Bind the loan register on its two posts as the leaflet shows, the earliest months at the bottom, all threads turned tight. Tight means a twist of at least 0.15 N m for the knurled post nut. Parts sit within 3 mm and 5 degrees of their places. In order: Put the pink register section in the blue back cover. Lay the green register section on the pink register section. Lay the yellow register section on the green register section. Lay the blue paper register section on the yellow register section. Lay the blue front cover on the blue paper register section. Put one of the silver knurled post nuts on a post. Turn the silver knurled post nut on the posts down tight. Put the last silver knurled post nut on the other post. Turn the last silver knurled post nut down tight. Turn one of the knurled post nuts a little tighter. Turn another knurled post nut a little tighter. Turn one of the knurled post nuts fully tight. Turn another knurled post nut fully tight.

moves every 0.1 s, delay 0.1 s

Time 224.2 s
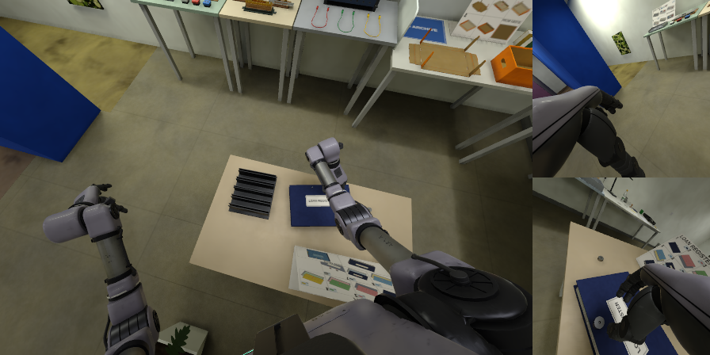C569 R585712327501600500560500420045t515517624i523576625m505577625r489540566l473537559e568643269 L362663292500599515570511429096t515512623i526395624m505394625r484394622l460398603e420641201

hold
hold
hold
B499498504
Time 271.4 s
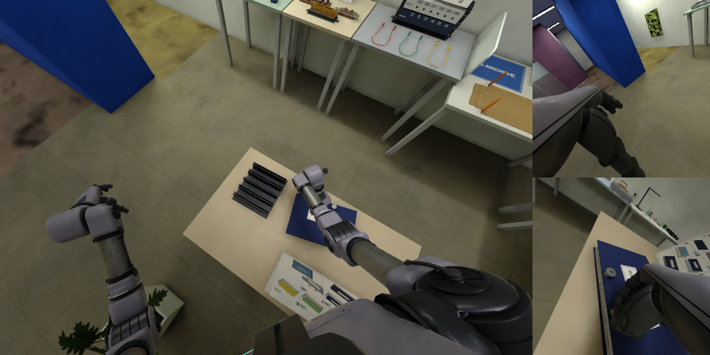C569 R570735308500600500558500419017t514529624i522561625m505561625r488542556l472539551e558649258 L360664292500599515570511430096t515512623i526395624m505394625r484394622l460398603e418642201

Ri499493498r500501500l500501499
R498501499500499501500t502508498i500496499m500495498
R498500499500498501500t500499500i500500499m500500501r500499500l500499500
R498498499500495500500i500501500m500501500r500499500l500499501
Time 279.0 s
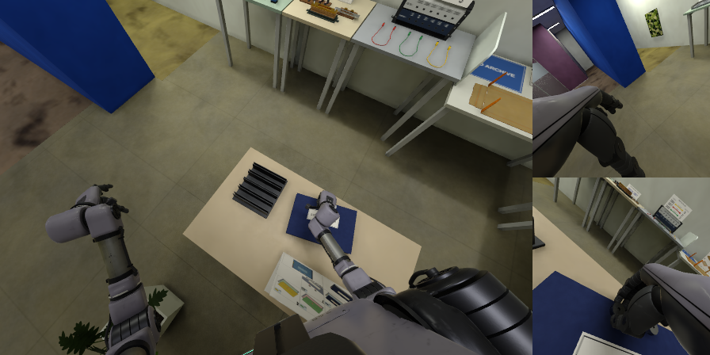C569 R570735308499600501552500586016t515530624i522562625m505560626r488542556l472540552e575651214 L360664292500599515570511430096t515512623i526395624m505394625r484394622l460398603e418642201

R499501499499553500500
R499501499499553500500
R499501499499552499500
R499501499499546499500
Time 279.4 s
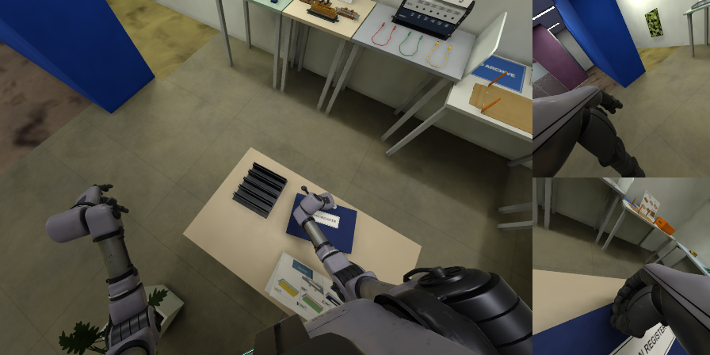C569 R570735308500600501598500518016t514530624i522562625m505560625r488542556l472540552e560653230 L360664292500599515571511430096t515512623i526395624m505394625r484394622l460398603e418642201

R499501499499539500500
R499500499499534500500
R499500499499530500500
R499501499499529500500t505524492m500487494r500501500l500501499
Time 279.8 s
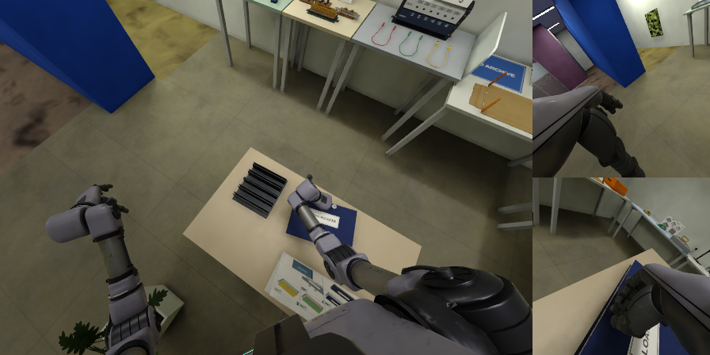C569 R570735308500600501595500469017t513530624i522562625m505560626r488542556l472540552e557652243 L360664292500599515571511430096t515512623i526395624m505394625r484394622l460398603e418642201

R499501499500528500500
R499500499500528501500
R500500500500529501500
R500500500499528500500
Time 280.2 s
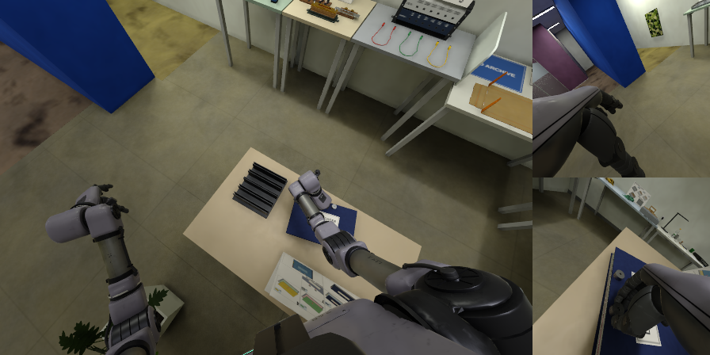C569 R569735308500600501578501438016t513530624i522562625m505559625r488543556l472541551e557651250 L360664292500599515570511430096t515512623i526395624m505394625r484394622l460398603e418642201

R500500500499524500500
R500500500500515500500t508524492m500489495
hold
hold
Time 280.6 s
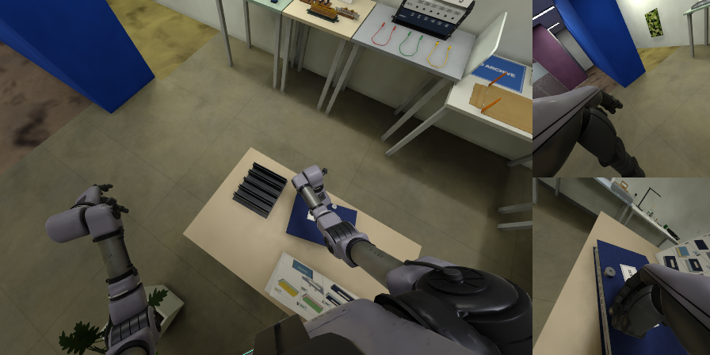C569 R569735308501600501558500419016t512530624i522562625m505559625r488543556l472541551e558649257 L360664292500599515570511430096t515512623i526395624m505394625r484394622l460398603e418642201

hold
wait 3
R501501501t509524491
hold
hold
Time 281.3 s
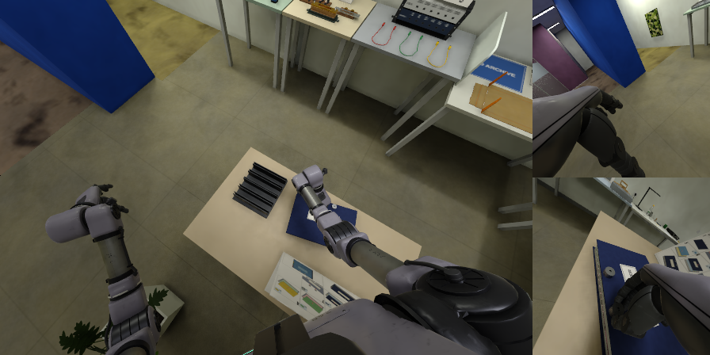C569 R569735308501600501558500419016t513530624i522562625m505559625r488543556l472541551e558649257 L360664292500599515570511430096t515512623i526395624m505394625r484394622l460398603e418642201

hold
R500500500500500500500
hold
hold
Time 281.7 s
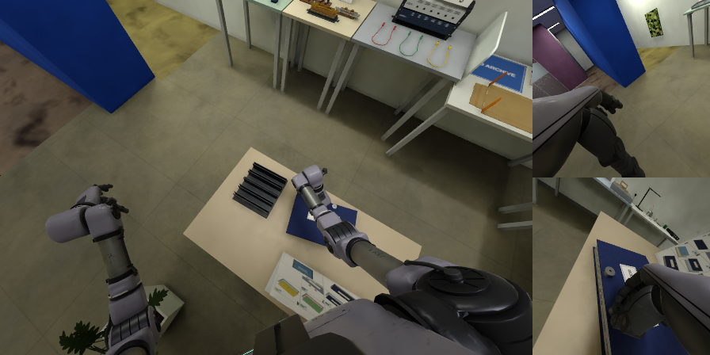C569 R569735308501600500559500419016t514530624i522562625m505558625r488543556l472541551e558649257 L360664292500599515570511430096t515512623i526395624m505394625r484394622l460398603e418642201

hold
R501500501500499500500t506518494i499490497m500493497
R502500501500496501500t502506499i500497499m500497499
R502501501500486501500t500499500i500501500m500501500
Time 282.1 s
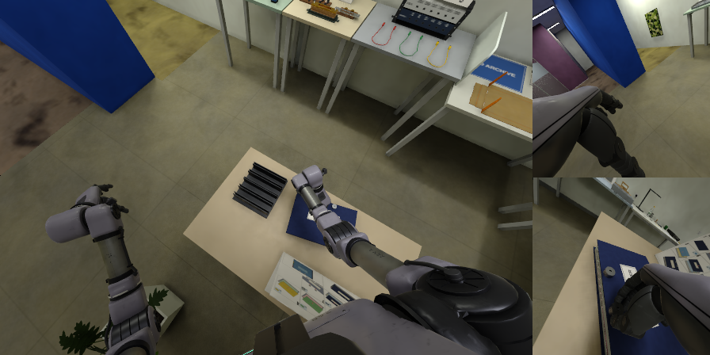C569 R569735308501600500560500420016t515530624i522562625m505559625r488543556l472541551e558649257 L360664292500599515570511430096t515512623i526395624m505394625r484394622l460398603e418642201

R501501501500475500500
R501501501501469500500i500501500m500501500
R501501501501468500500t500499500i500501500m500501500
R500501501500469500500t499498500i500503500m500503500
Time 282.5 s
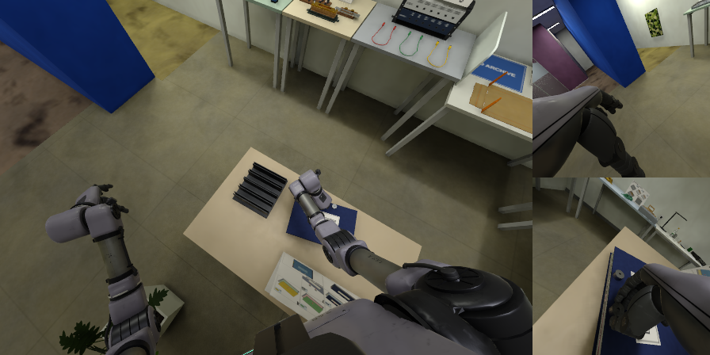C569 R570735308500600501586500449020t515527624i522564625m505561625r488543556l472541551e557651248 L360664292500599515570511430096t515512623i526395624m505394625r484394622l460398603e418642201

R499501500500468499500t499494500i501507500m500509500r500499503l500499502
R500501500500468500500t500490500i501512500m500515499r500498506l501498505
R499501499500469500500t500490500r500497507l501497505
R499501499501474500500t500491500i500505500m500505500r500498506l500498506
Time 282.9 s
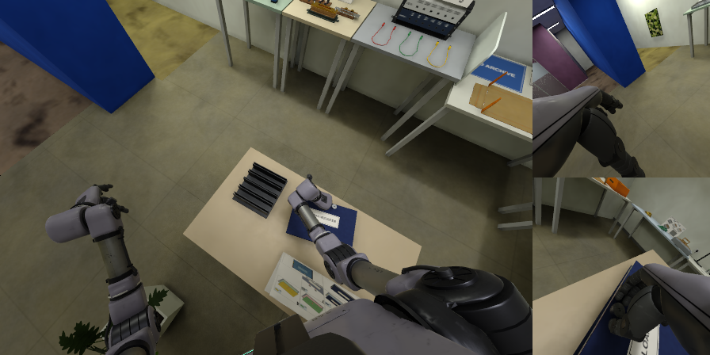C569 R570735308500600500600500492040t515519624i523574625m505574625r488541561l473538555e558653237 L360664292500599515570511430096t515512623i526395624m505394625r484394622l460398603e418642201

R499500499501481500500r500499504
R500500499500489500500t500499500i500499500m500500501r500500503l500500503
Rt500505500m500499500
Rt501514498i500496499m500497499r500500499l500500499
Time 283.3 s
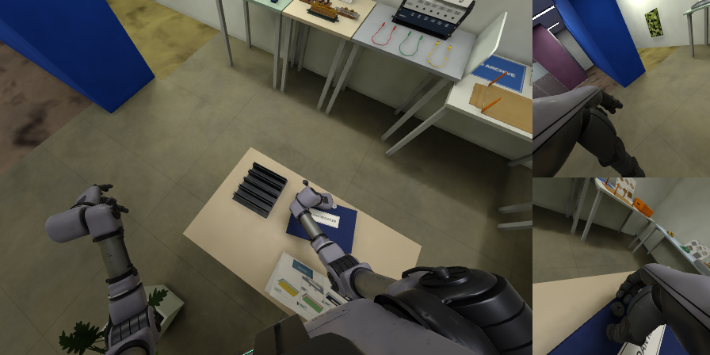C569 R570735308500600500599500510044t515516624i523575625m505574625r489540566l473537559e559653232 L360664292500599515570511430096t515512623i526395624m505394625r484394622l460398603e418642201

Rt501522496i499491499m500492498r500500497l500500498
Rt502520496i499491499m500492498l500500497
R500501500t500495502i500501501m500501501r500500502l500500502
R502500501500501500500i500502501m500501502
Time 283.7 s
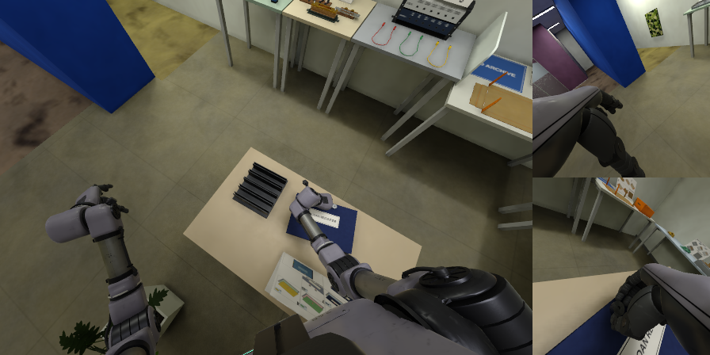C569 R569735308500600500599500510022t516531623i522567625m505567624r489540563l473537557e559653232 L360664292500599515570511430096t515512623i526395624m505394625r484394622l460398603e418642201

Rm500498502
R501501501500501500500
Rm500495500
R499501500500501500500m500494500
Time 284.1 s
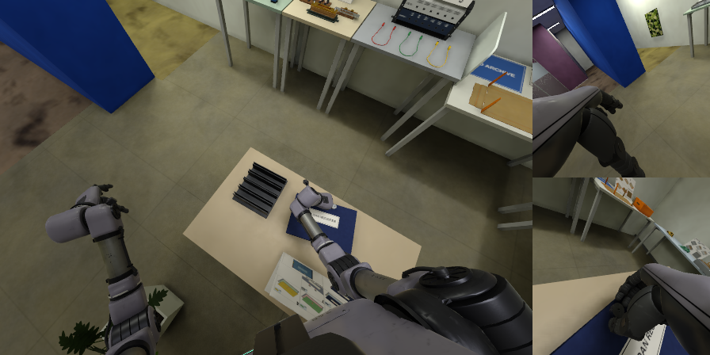C569 R570735308500600500600500509029t515524625i523570625m505566626r489540566l473538560e560653233 L360664292500599515570511430096t515512623i526395624m505394625r484394622l460398603e418642201

R499501500m500494500
Rm500494500
R499501500500501500500t500498500m500494500
Rt500508498i500496499m500496498l500500499
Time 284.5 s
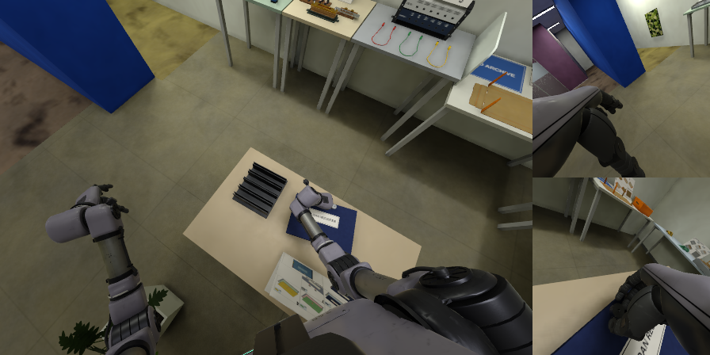C569 R570735308500600500600500508027t515523625i523570625m505560626r489540566l473538560e559653233 L360664292500599515570511430096t515512623i526395624m505394625r484394622l460398603e418642201

Rt501519495i499491498m500493496r500500497l500500498
R498501500501501500500t502528491i499487496m500489493l500500497
R499500500501504500500t502521494i499491498m500489495r500500497
R500500501500508500500t502516495i500496499r500500497l500500498
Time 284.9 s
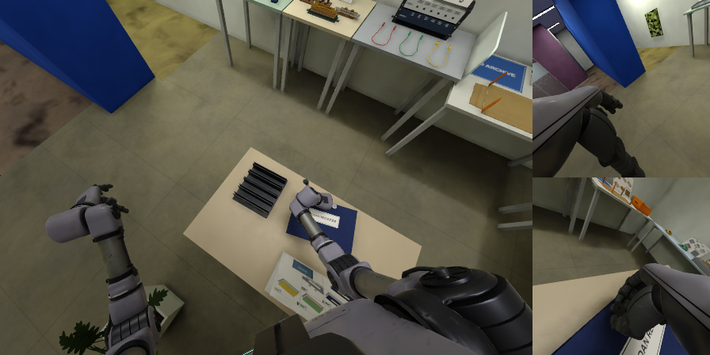C569 R570735308500600501600500506017t515530623i522563624m505560625r489540563l473538557e559653233 L360664292500599515570511430096t515512623i526395624m505394625r484394622l460398603e418642201

R501500501500512500500m500489495r500500497l500500498
R500500500500514500500t502517495i500496499m500488495l500500498
R500500500500515500500t503520494i500494498m500487494r500500497l500500498
R501500500500516500500t504522493m500486494l500500498
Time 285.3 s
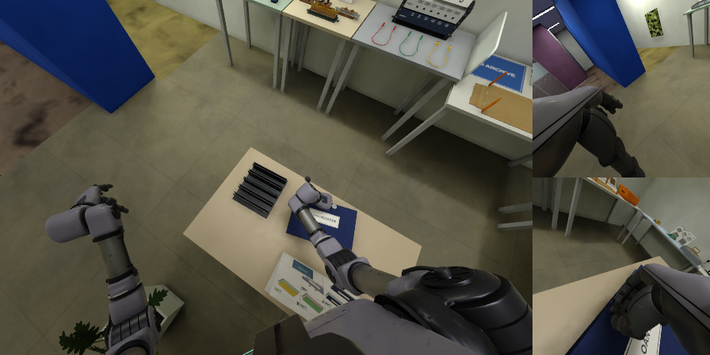C569 R570735308500600501599500490017t514530623i522563624m505560625r489540560l473538555e558653237 L360664292500599515570511430096t515512623i526395624m505394625r484394622l460398603e418642201

R500500500500516500500t505524492i499491498m500483493r500501497l500501498
R500500500500517500500l500501498
R500500500500517501500t507524492r500501498l500501498
R500501500500516501500
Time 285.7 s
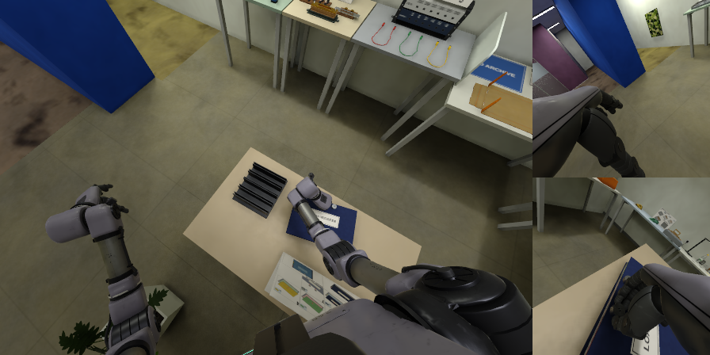C569 R570735308501600501594500467016t512529624i522561624m505560625r488541557l473538553e557652243 L360664292500599515570511430096t515512623i526395624m505394625r484394622l460398603e418642201

R500501500499512500500
R499501500499508500500t508526491r500502499l500501499
R499501500500506500500
R500500500500499500500
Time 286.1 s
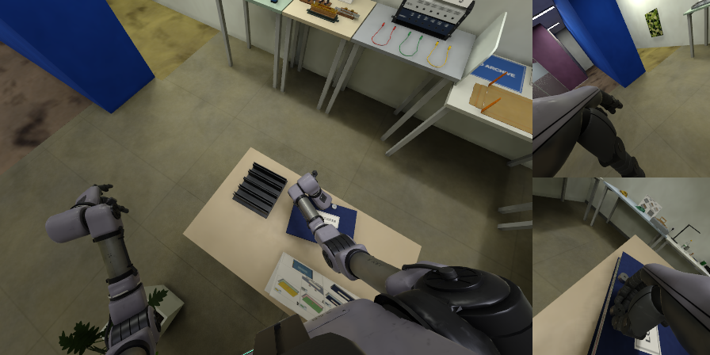C569 R570735308501600500588500452016t513529624i522561624m505560626r488543556l472539551e557651248 L360664292500599515570511430096t515512623i526395624m505394625r484394622l460398603e418642201

R500500500
hold
hold
hold
R500500500500499500500t505518495i500494498m500488495
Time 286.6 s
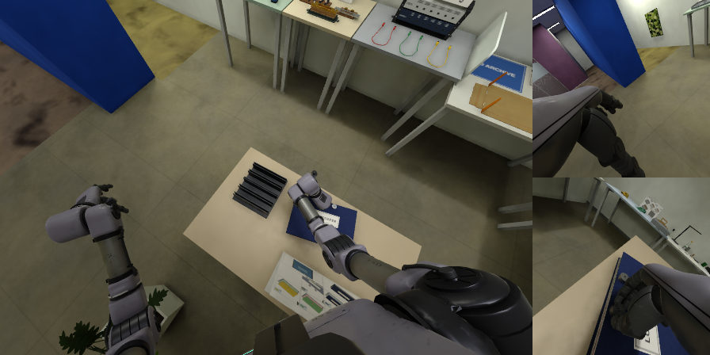C569 R570735308501600500589499455016t513529624i522561624m505560626r488543556l472540551e557651247 L360664292500599515570511430096t515512623i526395624m505394625r484394622l460398603e418642201

Rt502505499i500498500m500497499
R500500500500499500500t500499500i500501500m500501500
R500500500500499500500
R500499500500499500500i500501500m500501500
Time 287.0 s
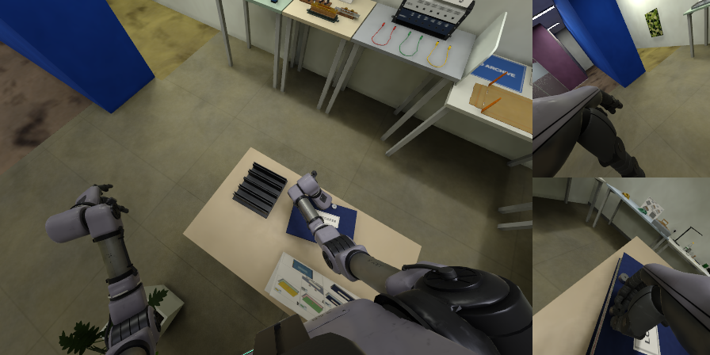C569 R570735308501600500590499456020t513527624i522562625m505561626r488543556l472540551e557652247 L360664292500599515570511430096t515512623i526395624m505394625r484394622l460398603e418642201

R500498500t500500499i500501500m500501500
R500495500t500497500i500504500m500503500
R500491500t501494500i501508500m500509499r500498503l500499503
R500487500t502490500i501511500m500512499r500499505l500499504
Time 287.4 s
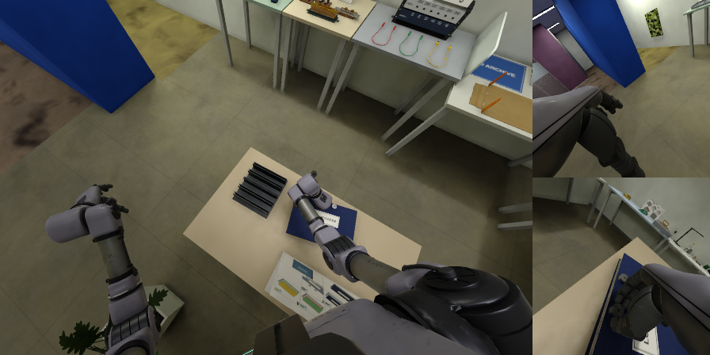C569 R570733308501600500590499457024t513525624i522565625m505563626r488543556l472540551e557652245 L360664292500599515570511430096t515512623i526395624m505394625r484394622l460398603e418642201

R500486500t502492500i501511500m500512499r500499505l500499505
R500491500t501496500i501506500m500507500r500499506l500499505
Rr500499505l500499504
Rr500499504l500499503
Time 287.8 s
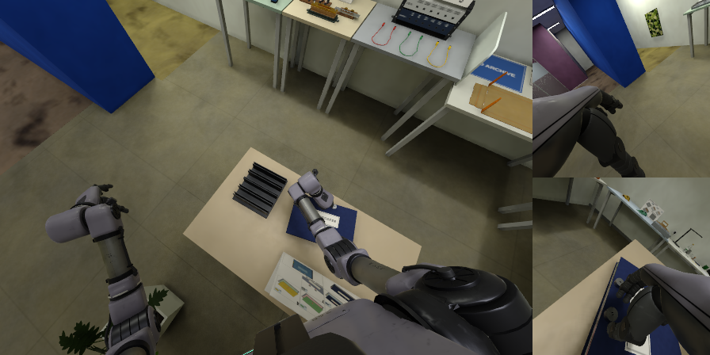C569 R570729308501600500590499457044t515517624i523576625m505575625r488542561l473538556e558652244 L360664292500599515570511430096t515512623i526395624m505394625r484394622l460398603e418642201

Rr500499503
R501500500500499500500t500502500m500498500l500500501
R503500499500496500500t500501500i500501500m500499500
R507500498500492500500t501508499i500497500m500497499r500500499
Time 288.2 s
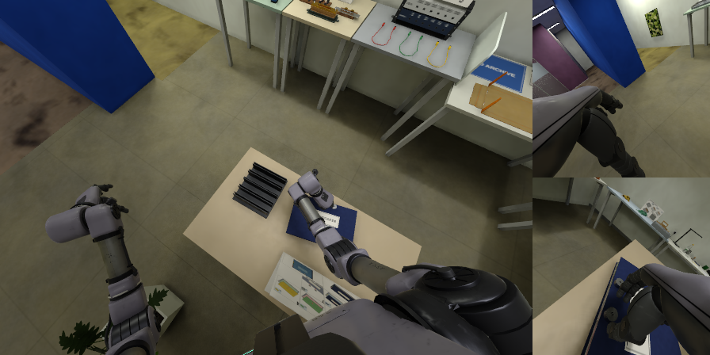C569 R570729308501600500591499458043t515518624i523576625m505575625r489540566l473537559e558652243 L360664292500599515570511430096t515512623i526395624m505394625r484394622l460398603e418642201

R512500496500487500500t500500501i500500501m500499500r500500499
R516500495500483500500t500499500r500499500
R517500494500482500500t500508499i500496500m500495499r500500499l500500499
R517500494500481500500t500501500i500498500m500499500r500500501l500500501
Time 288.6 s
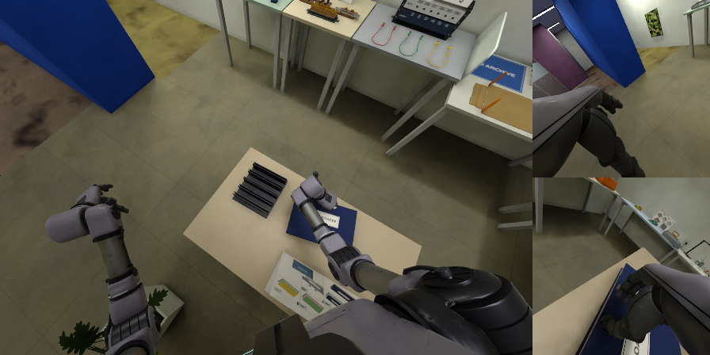C569 R574729307501600500596499473040t515520624i523576626m505574625r489540565l473538559e562653238 L360664292500599515570511430096t515512623i526395624m505394625r484394622l460398603e418642201

R517500494501481500500t500505500i500497500m500498500r500501500l500500499
R517500494501481500500t500496501i500501500m500502501r500500501l500500501
R517500494500481500500i500500499
R516500495500481501500i500500499
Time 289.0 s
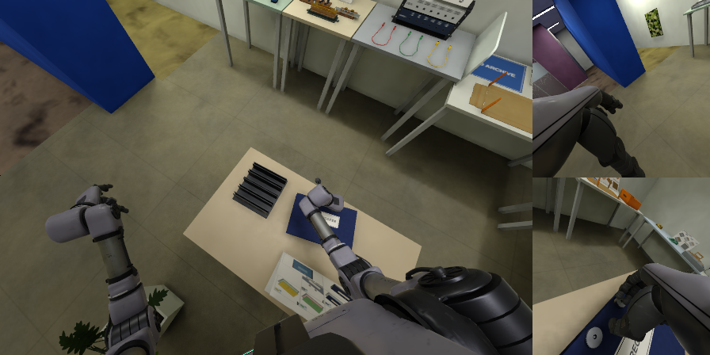C569 R582729304500600500600500504035t515523624i523573625m505572625r489540566l473538559e571653226 L360664292500599515570511430096t515512623i526395624m505394625r484394622l460398603e418642201

R514500496500484501500t500498500i500500501m500501500
R512501496500487500500i500500501
R508504497500491500500
R505506498501494500500
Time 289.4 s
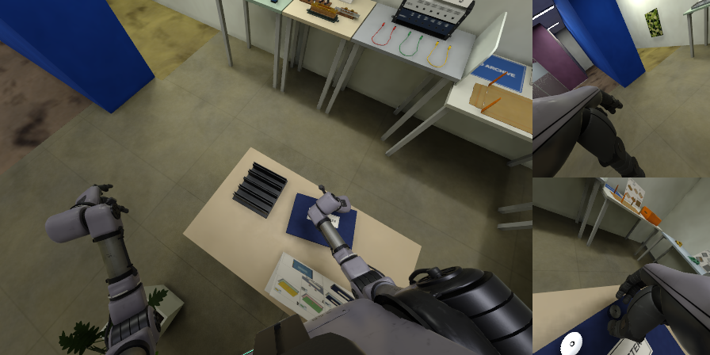C569 R587729303500600500597500524038t515521624i523574626m505573625r489540566l473538560e576652221 L360664292500599515570510430096t515512623i526395624m505394625r484394622l460398603e418642201

R503505499
hold
hold
hold
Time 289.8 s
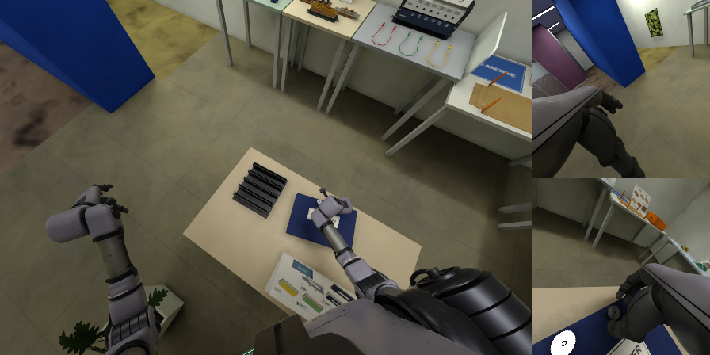C569 R589731302500600501596500529038t515520624i523573626m505573625r489540566l473538560e578651220 L360664292500599515570511430096t515512623i526395624m505394625r484394622l460398603e418642201

R500505500t500504500i500495500m500497500
R500511500t500505500i499494500m500495500
R500511500500501500500t500505500i499494500m500495500
R500507500t500504500i499493500m500495500
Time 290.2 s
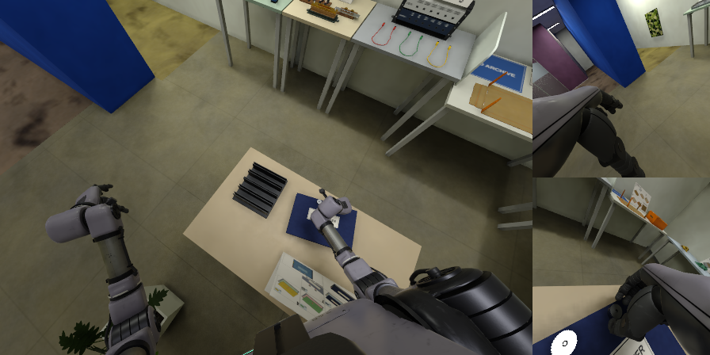C569 R589734302500600501596500528029t515525624i522568626m505569625r489540566l473538560e577652221 L360664292500599515570511430096t515512623i526395624m505394625r484394622l460398603e418642201

R500504500t500504500i499493500m500495500
R500502500500501500500t500504500i499493500m500495500
Rt500502500i499493499m500495500
Rt500499500i499492499m500495500
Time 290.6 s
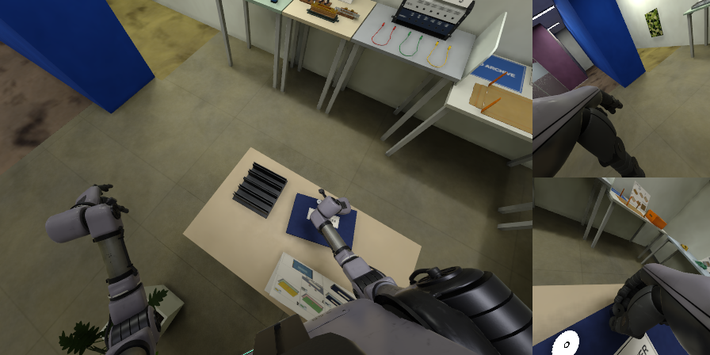C569 R589735302500600501596500527021t515527625i522562626m505563625r489540566l473538560e577652222 L360664292500599515570511430096t515512623i526395624m505394625r484394622l460398603e418642201

R499501499499501500500i500497499m500495500
Rm500495500
R499501499t500503500i500496499m500499500
R499501499500501501500t501513497i499491497m500495497r500500499l500500498
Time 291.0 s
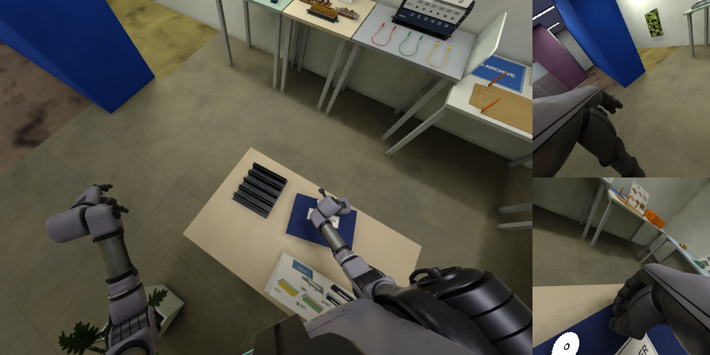C569 R589735302500600500596500526020t515525625i522561626m505560626r489540566l473538560e576652222 L360664292500599515570511430096t515512623i526395624m505394625r484394622l460398603e418642201

R499501499500504501500t502523493i499486495m500491495r500500497
R499501499500507500500t503529489i499482493m500487493l500500497
R499501499500511500500t504528490r500500497
R499501499500515500500r500500497l500500498
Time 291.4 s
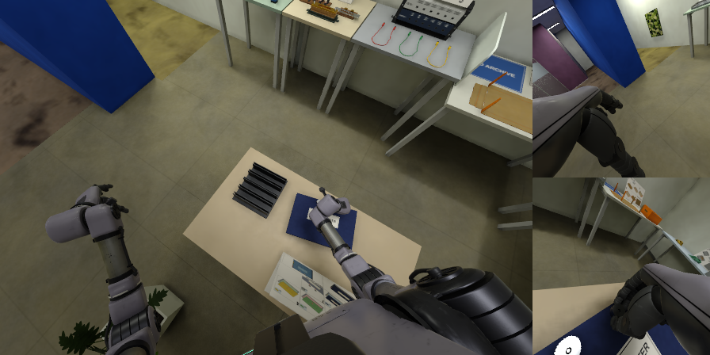C569 R589735302500600501598500520017t513528624i522560626m505560625r489540563l473538557e576652223 L360664292500599515570511430096t515512623i526395624m505394625r484394622l460398603e418642201

R499500499499517500500l500500498
R499500499499516500500t507527490m500487494r500500497l500500498
R499501499500512500500
R499501499500508500500t509527490r500501497l500500498
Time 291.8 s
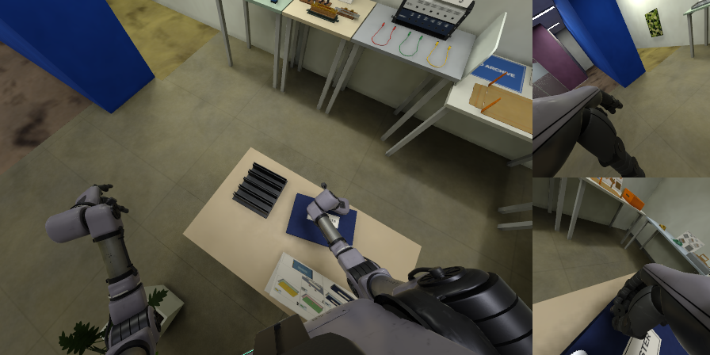C569 R589735302500600501600500496016t511528624i522560626m505560625r489540560l473538555e573653229 L360664292500599515570511430096t515512623i526395624m505394625r484394622l460398603e418642201

R499500499499506501500
R499500499499506501500
R499501499500506500500r500501498l500501498
R499501499500507500500
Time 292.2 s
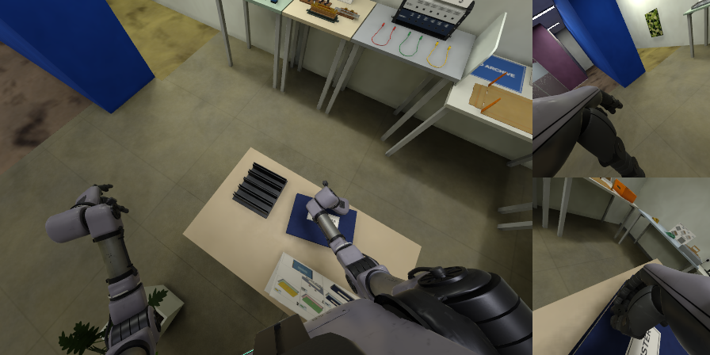C569 R589735302500600501599500488016t514529624i522559626m505560625r488541557l473538553e573653231 L360664292500599515570511430096t515512623i526395624m505394625r484394622l460398603e418642201

R499500498500510500500
R499500498499513500500r500501499l500501499
R499501499499512500500
R499501499500509501500
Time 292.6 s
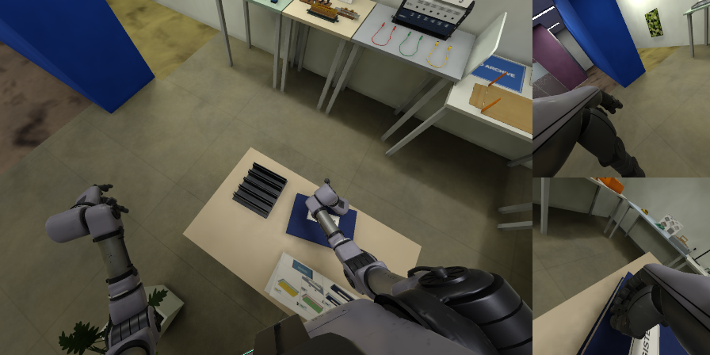C569 R589735302500600500596500473016t514529624i522559626m505560625r488542556l472539551e572653235 L360664292500599515570511430096t515512623i526395624m505394625r484394622l460398603e418642201

R499500499500506501500
R499500499500505500500
R499501499500506500500
R499501499500507500500
